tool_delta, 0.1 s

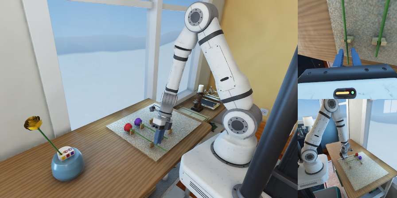R 67 561 685, -21 93 -32, 62 38 69, 21. Camera 616, 2 43 90, 100 -4 0

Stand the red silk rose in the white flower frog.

R502499513500500501500
